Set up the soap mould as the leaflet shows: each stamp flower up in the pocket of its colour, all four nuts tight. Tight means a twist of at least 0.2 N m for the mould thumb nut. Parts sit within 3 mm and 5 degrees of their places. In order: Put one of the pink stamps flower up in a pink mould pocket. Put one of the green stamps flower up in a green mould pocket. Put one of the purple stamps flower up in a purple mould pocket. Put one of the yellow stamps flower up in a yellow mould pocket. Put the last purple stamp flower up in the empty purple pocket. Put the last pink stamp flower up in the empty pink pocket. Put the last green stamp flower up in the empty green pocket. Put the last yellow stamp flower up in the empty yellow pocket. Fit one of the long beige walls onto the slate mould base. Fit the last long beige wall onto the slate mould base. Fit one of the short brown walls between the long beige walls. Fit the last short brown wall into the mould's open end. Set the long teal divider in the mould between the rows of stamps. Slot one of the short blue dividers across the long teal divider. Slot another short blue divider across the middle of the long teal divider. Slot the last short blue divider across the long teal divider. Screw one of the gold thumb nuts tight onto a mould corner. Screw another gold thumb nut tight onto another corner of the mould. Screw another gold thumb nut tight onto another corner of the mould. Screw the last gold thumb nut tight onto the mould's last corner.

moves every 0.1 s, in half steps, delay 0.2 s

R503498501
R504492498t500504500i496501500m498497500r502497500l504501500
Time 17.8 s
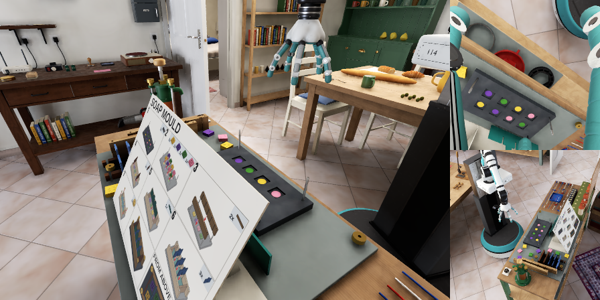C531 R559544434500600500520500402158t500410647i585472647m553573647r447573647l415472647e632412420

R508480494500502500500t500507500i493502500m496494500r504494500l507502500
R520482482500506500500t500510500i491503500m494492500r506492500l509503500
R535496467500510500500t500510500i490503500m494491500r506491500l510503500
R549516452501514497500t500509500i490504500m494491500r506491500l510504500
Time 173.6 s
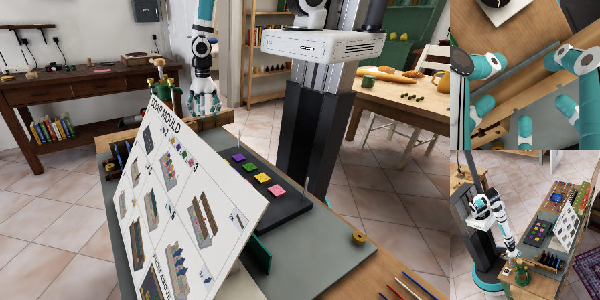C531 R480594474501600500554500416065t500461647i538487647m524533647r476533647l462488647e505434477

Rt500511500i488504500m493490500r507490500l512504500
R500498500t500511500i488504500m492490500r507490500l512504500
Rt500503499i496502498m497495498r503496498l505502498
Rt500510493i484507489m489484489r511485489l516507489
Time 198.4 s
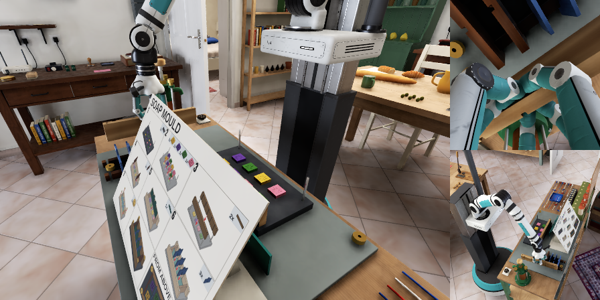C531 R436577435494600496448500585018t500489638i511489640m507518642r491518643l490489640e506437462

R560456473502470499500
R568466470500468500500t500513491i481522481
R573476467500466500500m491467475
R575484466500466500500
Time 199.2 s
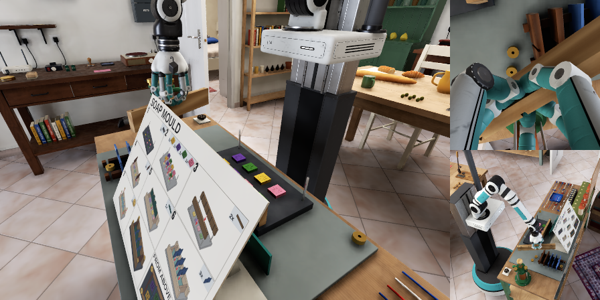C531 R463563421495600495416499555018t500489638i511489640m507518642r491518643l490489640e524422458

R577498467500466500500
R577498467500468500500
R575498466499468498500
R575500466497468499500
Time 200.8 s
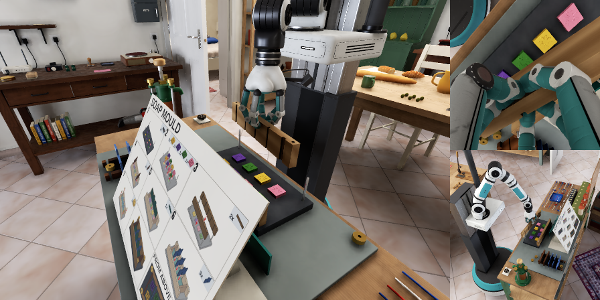C531 R528568390499600492409495458018t500489639i511489640m507518642r491518643l490489640e551418441

R512508497
hold
hold
Rm494464474
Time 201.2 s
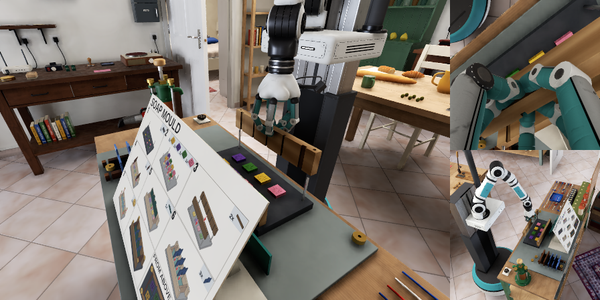C531 R533571387499600492413495451018t500489639i511489640m507518642r490518643l490489640e552419438

hold
Ri482526480
hold
R500498504
Rr511464471
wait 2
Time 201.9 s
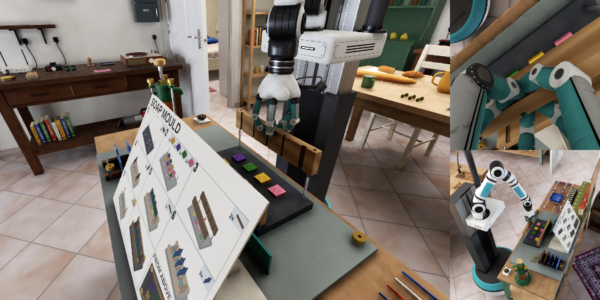C531 R533571388499600492413495451018t500489639i511489640m507518642r490518643l490489640e552419438

R498502501504500498500
R498506501506498499500
R498508501
R501506502502500499500i483527481
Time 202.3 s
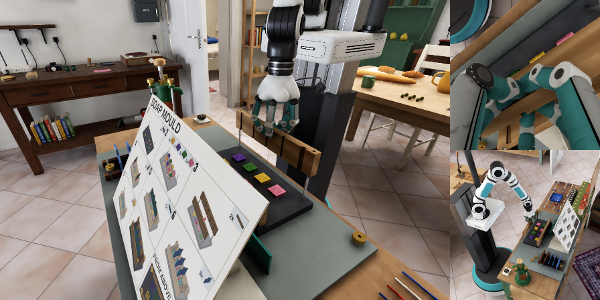C531 R533572388500600494413497451018t500489639i511489640m507518642r490518643l490489640e551420437

R502506504
R502506504m495463474r510464471
R501506502
R501506502i483527480
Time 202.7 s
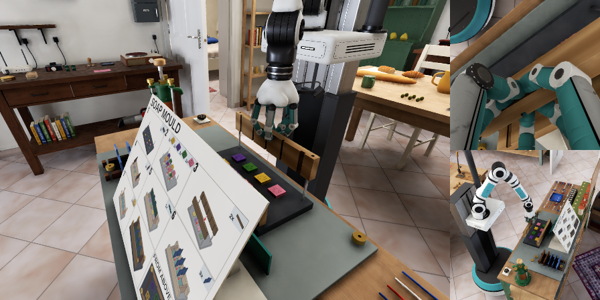C531 R533574388500600495413498451018t500489639i511489640m507518642r490518643l490489640e551422435

Rm495463473
Ri483528480
hold
hold
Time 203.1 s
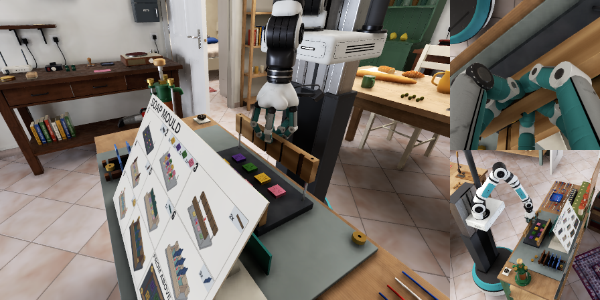C531 R533576388500600495413498450018t500489639i511489640m507518642r490518643l490489640e550422434

R499500503
R499504503
R499508503
R499508503
R499506503
R499504503i483529480
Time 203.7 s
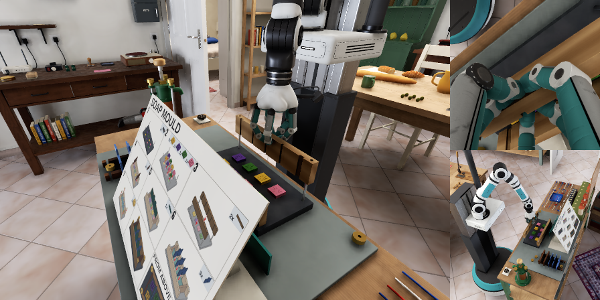C531 R533578387500600495413498450018t500489639i511489640m507518642r490518643l490489640e550424433

hold
R502498504
R504500505m496462473
R506500504r509463470
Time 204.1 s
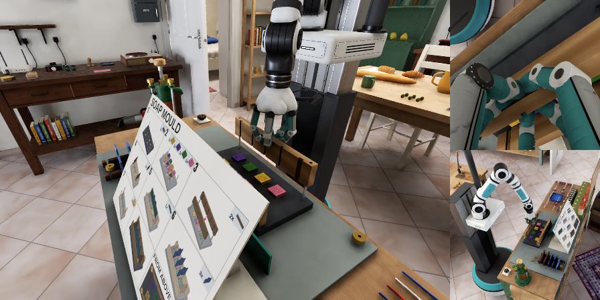C531 R533579387500600495413498450018t500489639i511489640m507518642r490518643l490489640e549424433

R503502503i484529480
R501504502
R499504503
R499506503i484530480
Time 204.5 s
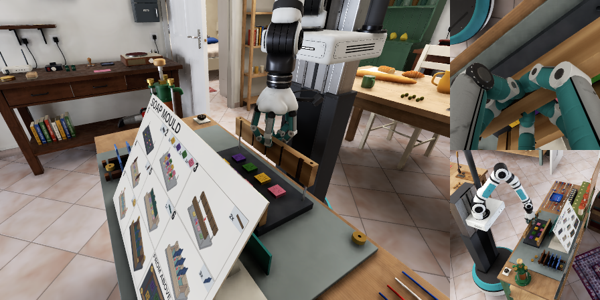C531 R533580387500600495413498450018t500489639i511489640m508518642r490517643l490489640e549425432

R499508503
R501508502
R502508504
R502508504
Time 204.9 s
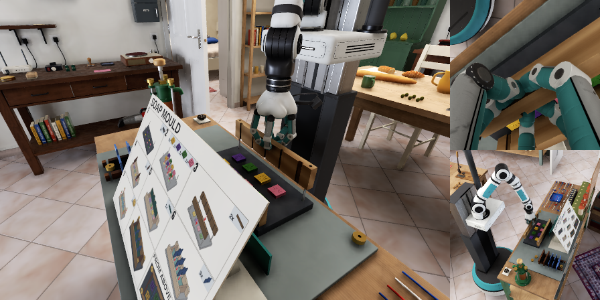C531 R533582387500600495413498450018t500489639i511489640m508518642r490517643l490489640e549426430

R501508502
R501508502m496462472
R499508503
R499508503i484531480
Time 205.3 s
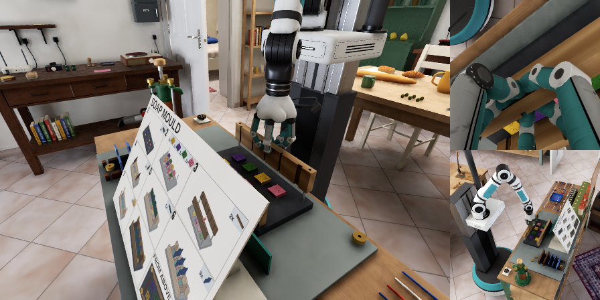C531 R533584388500600495413498450018t500489639i511489640m508518642r490517643l490489640e548428429

R501508502m497461472
R502508504
R502508504
R502508504
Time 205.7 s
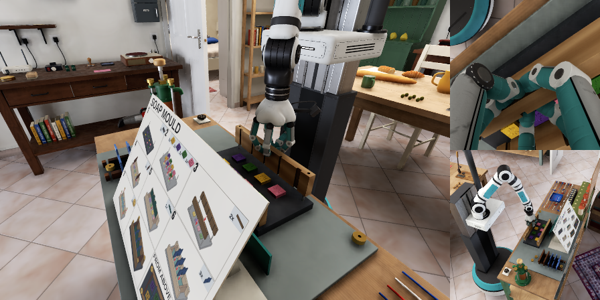C531 R533587387500600495413498450018t500489639i511489640m508518642r490517643l490489640e547430427

R501508502
R499508503
R499506503
R501506502
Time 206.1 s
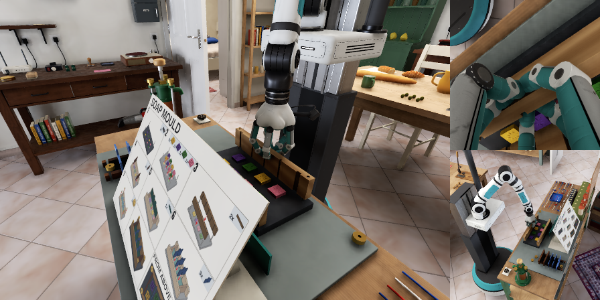C531 R533589388500600495413498450018t500489639i511489640m508518642r490517643l490489640e547432425

R502508504
R501508502
R501508502
hold
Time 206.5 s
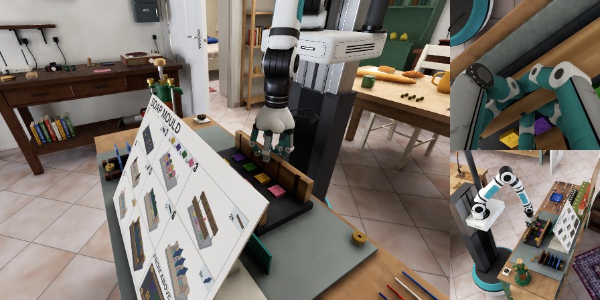C531 R533592388500600495413498450018t500488639i511489640m508518642r490517643l490489640e546434424

hold
Rt499514490i485532480m498461472r508463470
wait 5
R499498503
hold
hold
hold
hold
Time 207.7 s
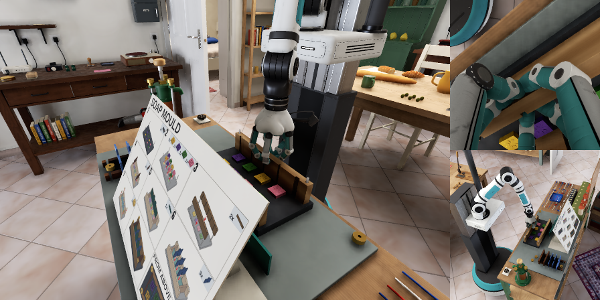C531 R533593387500600495413498450019t500488639i511488640m508518642r490518643l489488640e546434424

R501500502t500507495i488515490m497476487r509479487l513509491
Rt500501500i499500500m500499500r500499500l501500500
R502500504t500499500i501500500m500501500r499500500l499500500
Rm501501500r499500500
R504500505t500500499i500501499r499500499l500501499
Rt500499499i500501499
Rt500495501i504500500m504503500r496502500l496499500
R504498505t500486504i513499503m511508502r490508502l486499503
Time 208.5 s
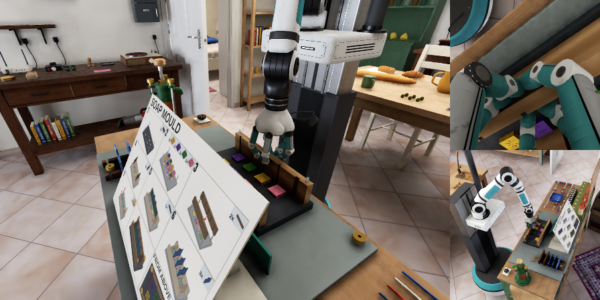C531 R533593388500600495413498451024t500486639i513487641m508521643r490521643l487487641e546434424

R504498505t500480507i518497505m515513503r485513503l481497505
Rt500482506i518500505m515512503r484514503l482500505
R502498504t500488503i513501503m507505502r493507502l487501503
Rt500494501m502500501r500501501
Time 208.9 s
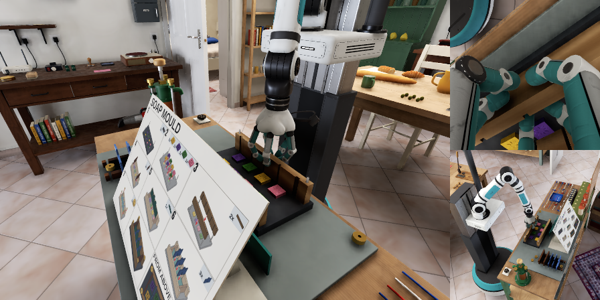C531 R534593388500600495413498450057t500468645i529486645m521531646r477531646l471486645e546434424

Rr503497500
R501498502t500498500i502500500
Rl499500500
Rt500499500
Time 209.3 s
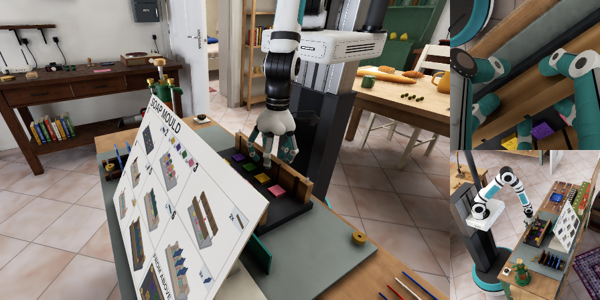C531 R534593388500600495413498451062t500461646i536488646m523532647r477532646l464488646e546434424

R501496502t500498500i502500500m501501500r500501500l498500500
R502484504l498500500
R502468504
R497454503
R492446506
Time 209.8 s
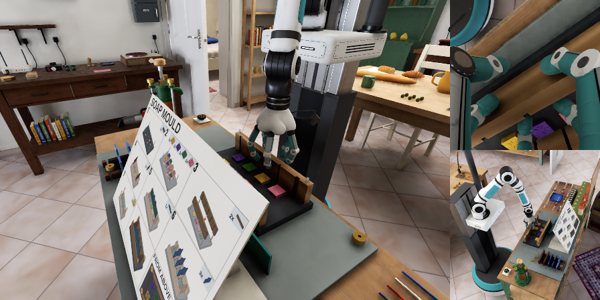C531 R534589388500600495413497450065t500460646i538487646m524533647r477532646l462487646e547431426

R474444511502500499500
R454450520
R424462532t500500501
R401472542503500501500
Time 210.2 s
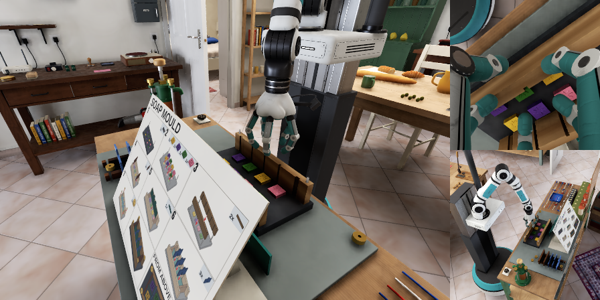C531 R528578390500600495413498450065t500460646i538487646m524533647r477533647l462487646e547424434

R387484546
R383496546503500501500
R381502547
R382506549503500501500
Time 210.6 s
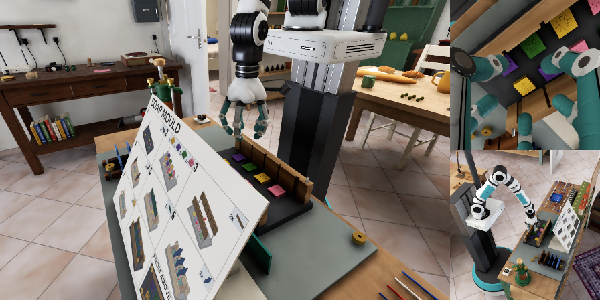C531 R505575400501600497413499450065t500460647i538487646m524533647r477533647l462487646e536423442

R382510549
R383512546
R384516545503500503500
R391520545
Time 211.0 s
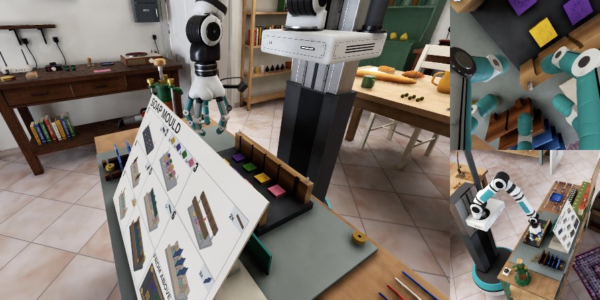C531 R479577410501600498413500450065t500460647i538487646m524533647r477533647l462487646e522429447

R406522540
R423522533501500502500
R446522522
R469522514
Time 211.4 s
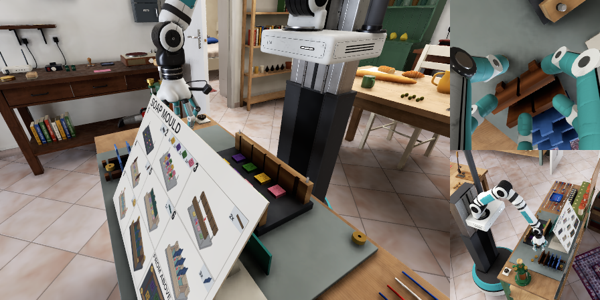C531 R457582418501600499413500450065t500460647i538487646m524533647r477533647l462487646e511438450

R488512508501500502500
R497502503
hold
hold
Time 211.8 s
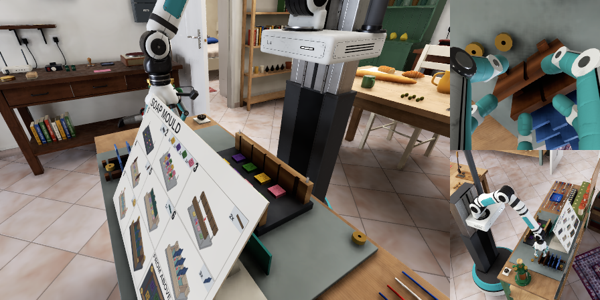C531 R453585420500600500413500450065t500460647i538487646m524533647r477533647l462487646e508441451

R501514502t500504500i497501500m498497500r502497500l503501500
R501530502t500508500i494502500m496494500r504494500l506502500
R503540501t500511500i491503500m494492500r506492500l509503500
R503542501t500512500i489504500m493491500r507491500l511504500
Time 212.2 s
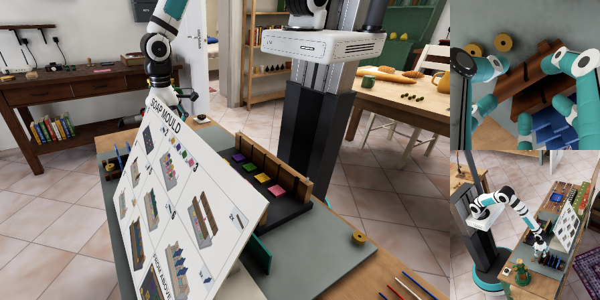C531 R453588420500600500413500450059t500463647i536488646m523531647r478531647l464488646e506444450

R501532502500500500500t500511500i489504500m493490500r507490500l511504500
R501520502t500511500i489504500m492490500r507490500l511504500
R501508502t500511500i489504500m492490500r507490500l511504500
Rt500506500i489504500m493490500r507490500l512504500
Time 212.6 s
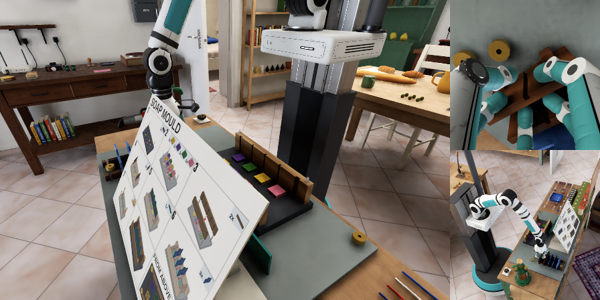C531 R453596420500600500413500450030t500478647i523493647m514519647r486519647l477493647e504449448

Rt500506499i494502499m500500499r500500499l506502499
Rt500504499i493503499l507503499
Rt500504498i494504496m495491495r505492495l506504496
R498498501t500509495i486506491m488482490r511482491l515507491
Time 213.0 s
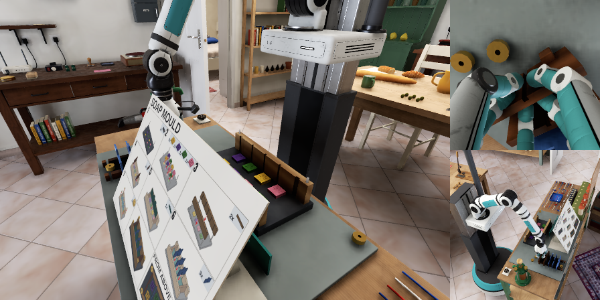C531 R453596419500600500413500450024t500485647i517493647m512519648r488519648l484493648e504449448

Rt500517489i476510482m481472481r518473481l524510481
R497498499t500522484i469513474m478467471r522468472l531514473
R497498499t500515490i477512482m485474480r516475480l523513482
R498498501t500516488i474513478m483472476r517472476l526514478
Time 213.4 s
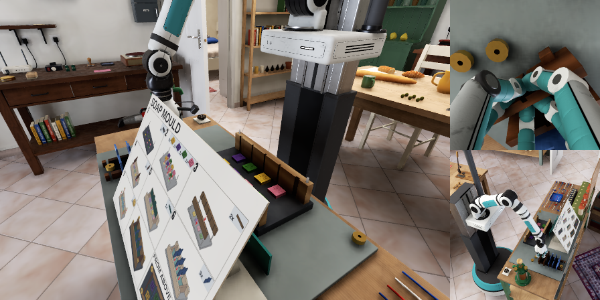C531 R452596419500600500413500450010t500492643i510492644m506514645r493514646l490492644e503450448

Rt500516488m483471475
hold
Rr517471475l526515478
Rt500517488
Ri474514478m483471474l526515477
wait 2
R501480502r516471475
R501460502
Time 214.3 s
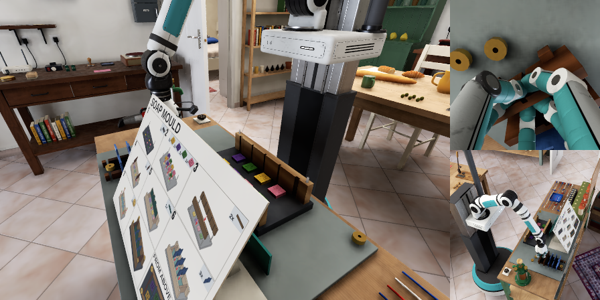C531 R452596419500600500413500450010t500492643i510492644m506514645r494514646l490492644e503450448

R504438498l526515478
R509424496500498500500
R522418486500488500500
R536422473500476500500
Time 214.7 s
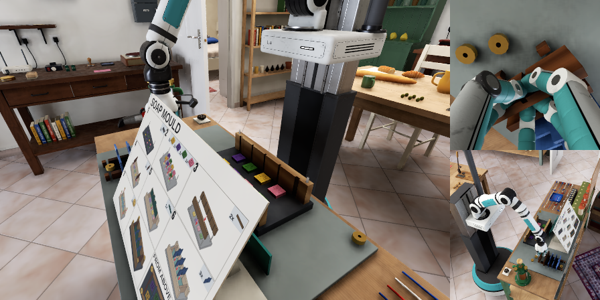C531 R453584418500600500414500450010t500492643i510492644m506514645r494514646l490492644e508441450

R548436461500468500500t500516488
R558450454499464498500
R564464452499462498500i475514478
R567474448499464498500
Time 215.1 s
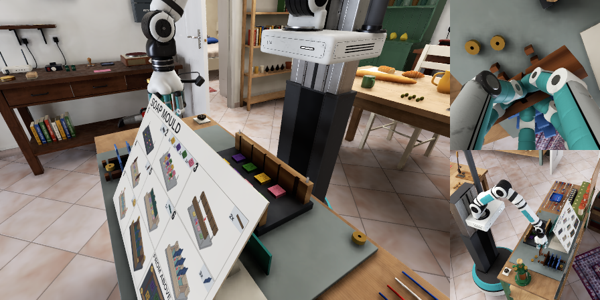C531 R463570410500600500427499432010t500492643i510492644m506514645r494514645l490492644e518431449

R568482447499464498500t500517488i474514478m483470474r516470475
R568486447500462500500
R568492447500462500500r516470474l526516477
R568494447499462498500
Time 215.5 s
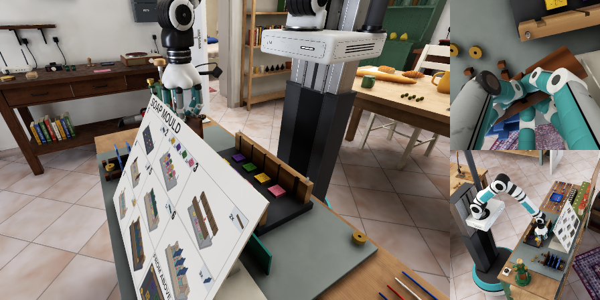C531 R476566399500600500446500416010t500492643i510492644m506514645r494514646l490492644e527427445

R568496447497464499500r516470475l525516478
R568498447497464499500i475514478
R568502447497462499500t500516488
R568502447497462499500m484470474r515470475
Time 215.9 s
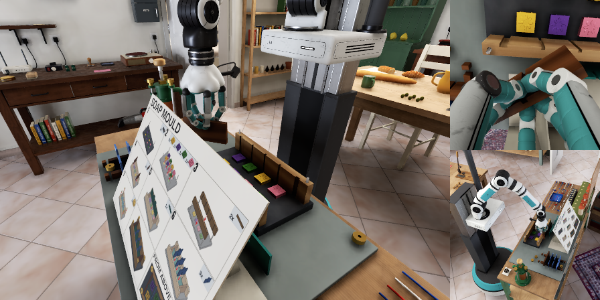C531 R493566386500600499475499403010t500492643i510492644m506514645r494514646l490492644e534426439

R568504447500464500500
R568504446500464500500
R568506447497462499500
R568508447497462499500i475515478
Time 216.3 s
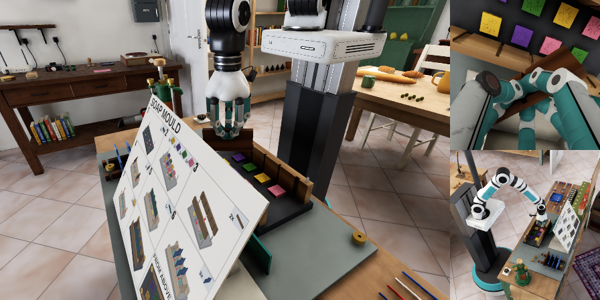C531 R508567373501600499503499400010t500492643i510492644m506514645r493514646l490492644e541428433

R567510448498462501500r515470474
R565510449498462501500
R561514455497464499500
R553516461497468499500
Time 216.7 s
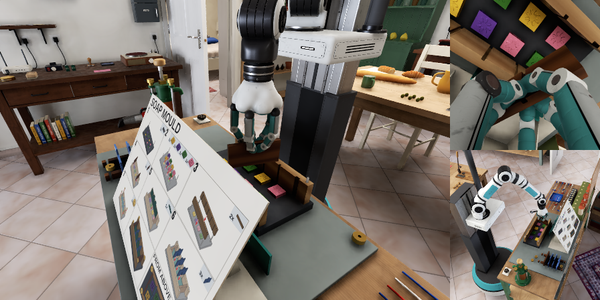C531 R522570361501600499532498405010t500492643i510492644m506514645r493514646l490492644e547431426

R536518473497478499500
R521516484500486500500
R511510495500494500500
hold
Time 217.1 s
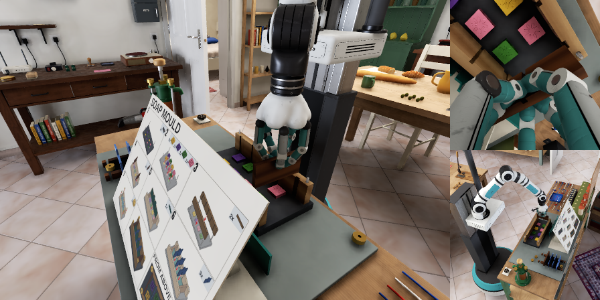C531 R530573354501600498548498412010t500492643i510492644m506514645r493514646l490492644e551435421

Rr515469474
hold
hold
R502502504501500502500l525517478
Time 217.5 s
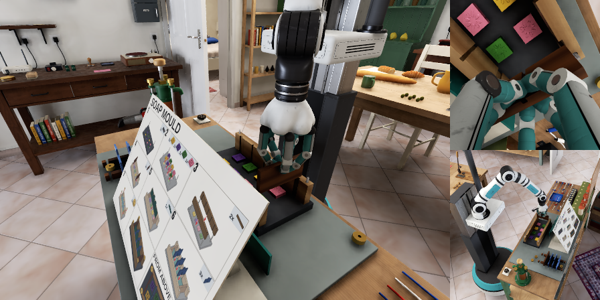C531 R531574354501600498549498413010t500492643i510492644m506514645r493513646l490492644e551436421

R502508504502498504500
R502508504502498504500
R502506504
R502506504
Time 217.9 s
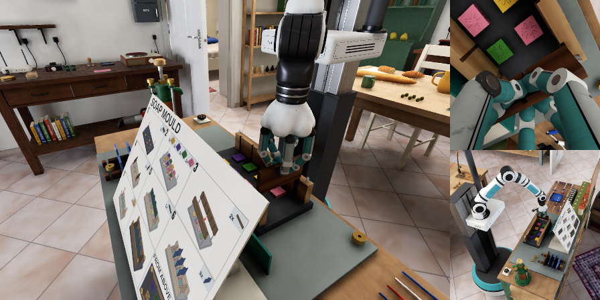C531 R531576354499600499550500414010t500492643i510492644m506514645r493514646l490492644e551437420

R501506502
R501506502
R501506502
R499504503
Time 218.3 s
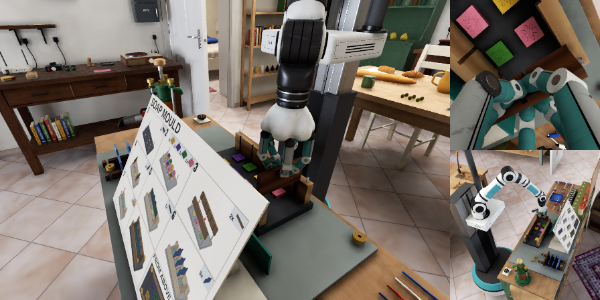C531 R531578354499600499550500413010t500492643i510492644m506514645r493514646l490492644e551438419

Rm484469473l524517479
R502498504
hold
hold
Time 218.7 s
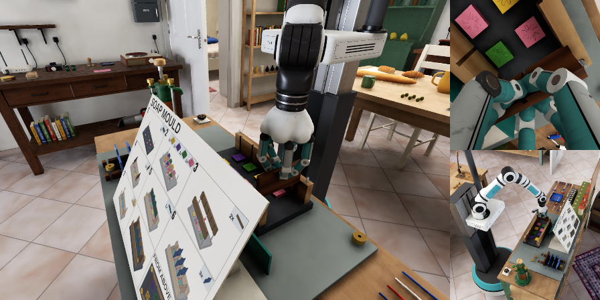C531 R531579354499600499550500413010t500492643i510492644m506514645r493514646l490492644e551438418

hold
R499508503
R499518503i475516479
R502528504
R502532504
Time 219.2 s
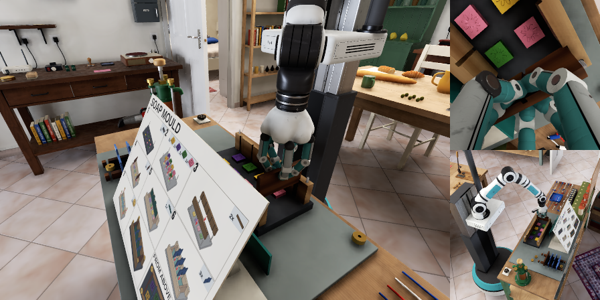C531 R531581354499600499550500413010t500492643i510492644m506514645r493514646l490492644e551440417

R501532502r514469474
R501530502
R501526502
R501520502i476516479
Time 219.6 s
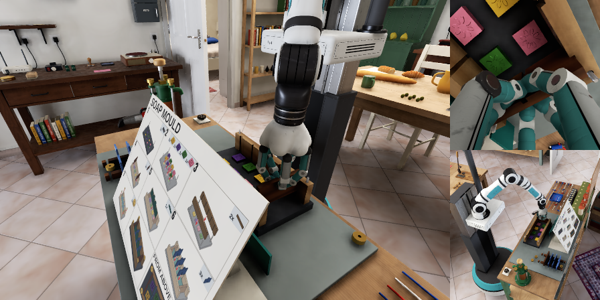C531 R531589354499600499550500413010t500492643i510492644m506514645r493513646l490492644e550445414

R501512502
R501504502
Rl524518479
R501500502
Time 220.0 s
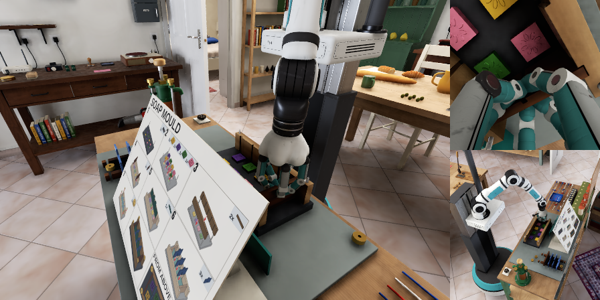C531 R531592354499600499550500414010t500492643i510492644m506514645r493513646l490492644e549447413

hold
Rr514468473
Rt500513491i481512485m487476481r511475481l519514485
R500500504t500504497i493505496m495491495r504491495l507505496
Rt500499500i500500501m500500501r500500501l500500501
R500500504i501500500m501500500r499500500l499500500
Rt500500499m500500499r500500499
R498500505t500500499i500501499m500500499r500500499l500501499
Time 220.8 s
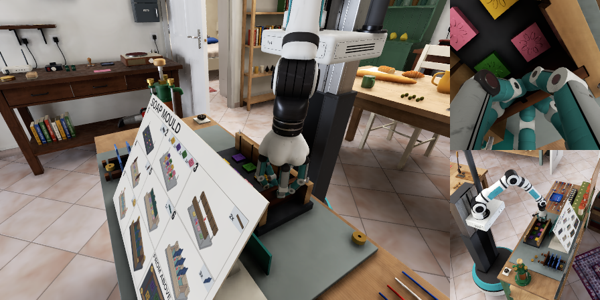C531 R531592354499600499550500414015t500489644i513491645m507516647r492516647l487491646e549447413

Rt500498499i502500499m502501499r498501499l498500499
R499498507t500492501i506500500m505504499r495504499l494500500
Rt500487503i511499501m510507500r491507500l489500501
Rt500484503i514499501m513510499r488510499l486499501
